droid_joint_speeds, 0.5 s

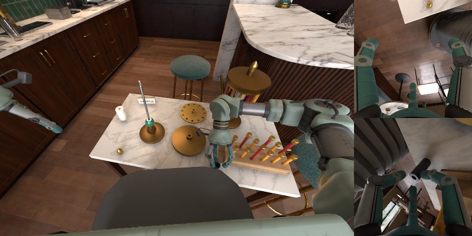R joints 73 42 -96 105 -106 112 -89, 306 -188 71, -64 5 -76, 31 -90 -32, 36, tips 0 -26 147, 22 13 146, -23 13 146. L joints 136 78 -112 122 -118 131 -93, 334 400 317, 0 0 -100, 0 -100 0, 142, tips 0 82 147, 71 -41 147, -71 -41 147. Torso joints 326. Base. Camera 102 -3 617, 64 -4 -76, -6 -100 0

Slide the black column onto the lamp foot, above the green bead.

[-0.04, -0.02, -0.02, -0.04, -0.02, -0.04, -0.01, 0.92, 0.000, 0.008, 0.000, -0.009, -0.004, 0.000, 0.005, -0.002, 0.000, 0.00, 0.00, 0.00, 0.00, 0.00, 0.00, 0.00, 0.00, 0.000, 0.000, 0.000, 0.000, 0.000, 0.000, 0.000, 0.000, 0.000, 0.000, 0.000, 0.000, 0.000]
